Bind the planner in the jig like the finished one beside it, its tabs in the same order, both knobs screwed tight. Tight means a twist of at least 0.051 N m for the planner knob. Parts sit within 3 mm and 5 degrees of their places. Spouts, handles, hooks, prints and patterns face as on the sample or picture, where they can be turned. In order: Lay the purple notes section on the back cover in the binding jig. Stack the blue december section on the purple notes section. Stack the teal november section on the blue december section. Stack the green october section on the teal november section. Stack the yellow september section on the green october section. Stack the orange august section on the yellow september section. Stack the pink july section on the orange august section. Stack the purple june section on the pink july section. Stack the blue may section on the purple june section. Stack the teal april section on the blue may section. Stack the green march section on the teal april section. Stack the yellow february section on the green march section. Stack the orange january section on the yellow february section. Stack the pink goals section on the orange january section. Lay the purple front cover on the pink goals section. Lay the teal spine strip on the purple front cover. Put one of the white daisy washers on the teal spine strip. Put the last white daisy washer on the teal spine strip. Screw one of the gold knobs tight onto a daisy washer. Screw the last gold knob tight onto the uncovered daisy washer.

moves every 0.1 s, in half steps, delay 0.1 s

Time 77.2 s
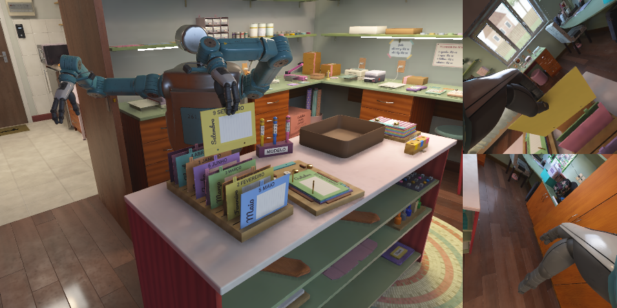C523 R336589565500600500483500401096t515488623i521606624m504606625e334575652 L502566491512597478453525585000t515461624i521448625m504448625e548532559

L549486453476528490500
L549492453474528489500
L550498454475528492500
L550502454474528494500
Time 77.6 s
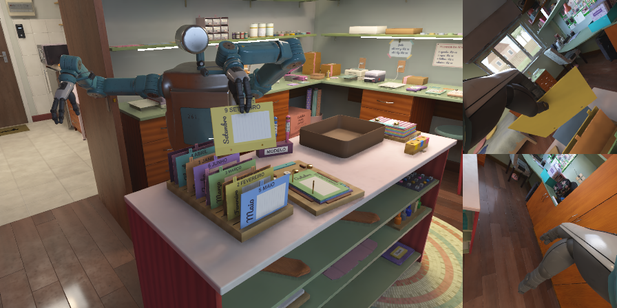C523 R336589565500600500483500401096t515488623i521606624m504606625e334575652 L513564480513590459474543586000t515461624i521448625m504448625e561536562

L552504455473528495500
L551508456473528495500e563542523
L553508462475528496500e557542524
L554506464476528499500e557546529
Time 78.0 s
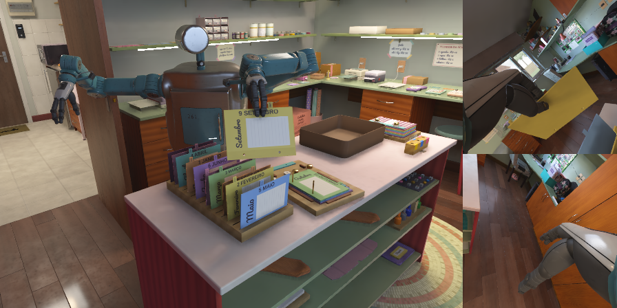C523 R336589565500600500483500401096t515488623i521606624m504606625e334575652 L524565470505580440493560580000t515461624i521448625m504448625e574545567

L554508469475530501500e553548529
L553508475477532502500
L553506484479532503500
L553506489479532503500
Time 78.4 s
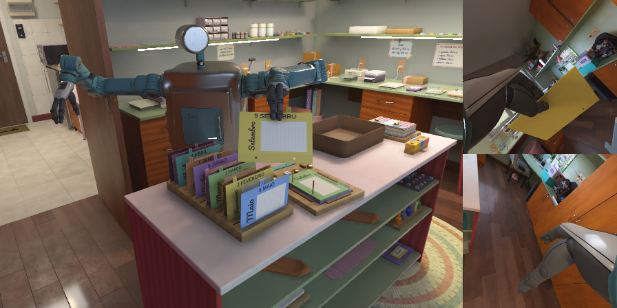C523 R336589566500600500483500401096t515488623i521606624m504606625e334575652 L535566464490569428510573568000t515461624i521448625m504448625e585555574

L549508496479534505500
L546508506483536507500
L546510516486536506500
L545514523486536506500
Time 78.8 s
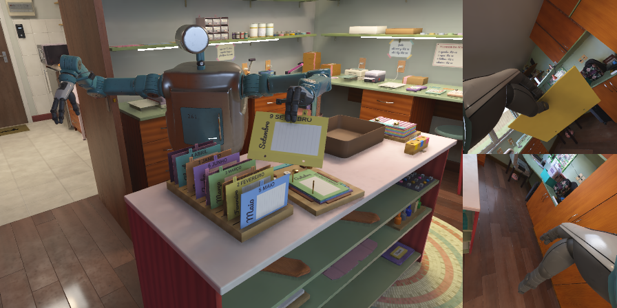C523 R336589565500600500483500401096t515488623i521606624m504606625e334575652 L544567464469558425523581554000t515461624i521448625m504448625e591563580

L543520531487536507500
L544526538489536508500
L544532549489536508500
L544540560490536506500
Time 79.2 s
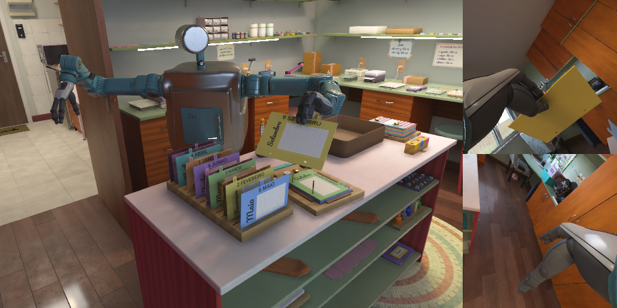C523 R336589565500600500483500401096t515488623i521606624m504606625e334575652 L553573473447550432531587539000t515461624i521448625m504448625e594569584

L544548567492536507500
L544556572495532506500
L543564574497528505500
L543566575497524505500
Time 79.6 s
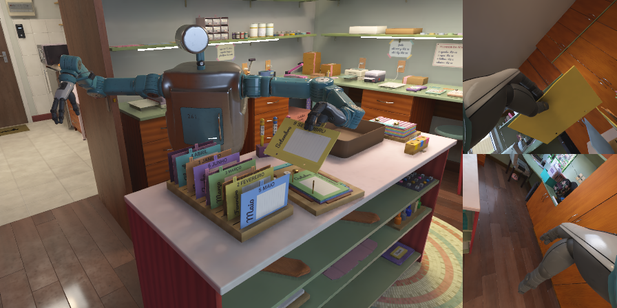C523 R336589565500600500483500401096t515488623i521606624m504606625e334575652 L563584489430544443535590527000t515461624i521448625m504448625e596574588

L543568574498520504500
L544570572499514502500
L544572567499510502500
L544572565500508500500
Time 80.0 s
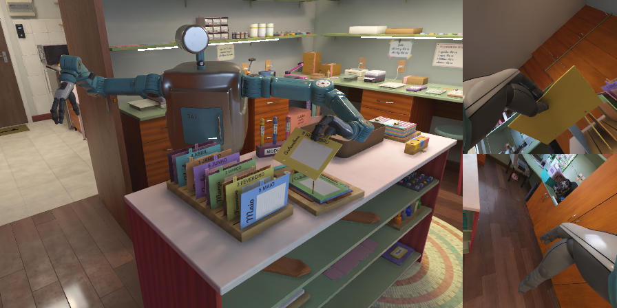C523 R336589566500600500483500401096t515488623i521606624m504606625e334575652 L573599504424542451535591522000t515461624i521448625m504448625e598577592

L540566554504504497500t501489496i500506498m500504498
L536558545504502496500
L529550531505500494500
L522546518507500490500
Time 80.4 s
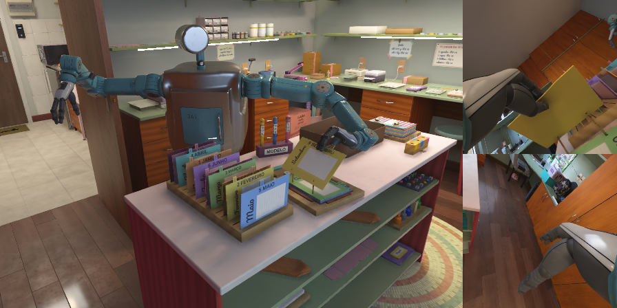C523 R336589566500600500483500401096t515488623i521606624m504606625e334575652 L581612515424545453538589524000t516461624i521447626m504448625e598580593

L519540512506500488500
L515534510506500488500
L512526508507500490500
L506518505
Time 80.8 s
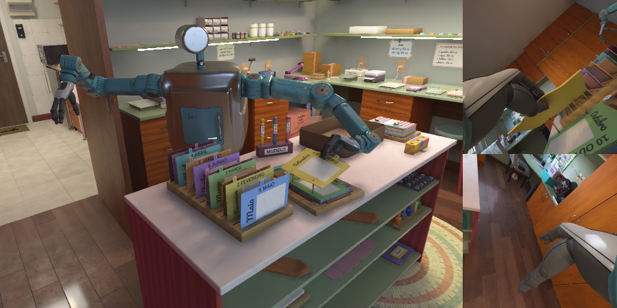C523 R336589566500600500483500401096t515488623i521606624m504606625e334575652 L584620517428553455545585528000t516461624i521447626m504448625e597581592

L504508502502500496500
L503502499501500498500
hold
hold
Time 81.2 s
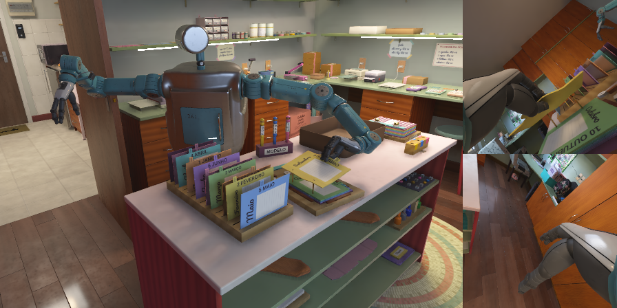C523 R336589565500600500483500401096t515488623i521606624m504606625e334575652 L585621517429555456546584529000t516461624i521447626m504448625e597581591

L498500499500502500500
L498500499500504500500
L499500497500506500500
hold
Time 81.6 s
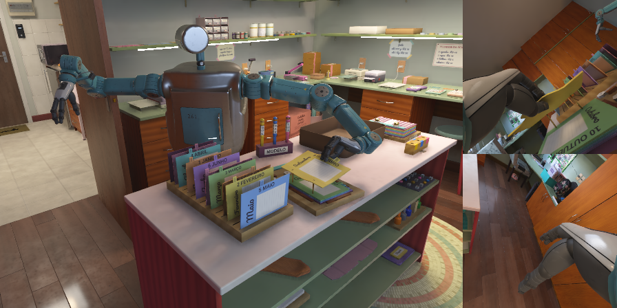C523 R336589566500600500483500401096t515488623i521606624m504606625e334575652 L585621517428555458547584527000t516461624i521447626m504448625e596582590

L501500498500502500500
L504500502500502500500
L504500502
L504500502
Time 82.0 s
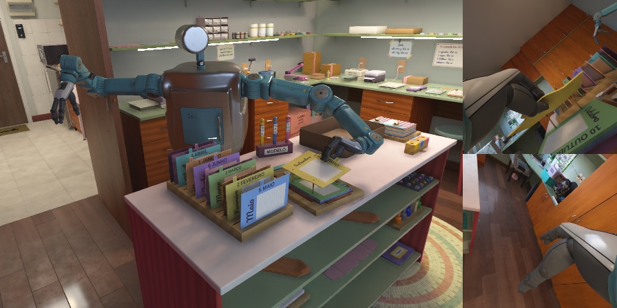C523 R336589565500600500483500401096t515488623i521606624m504606625e334575652 L585621517427555459548584527000t516461624i521447626m504448625e595583588

L504500502
L505500503
L505502503
L503504504
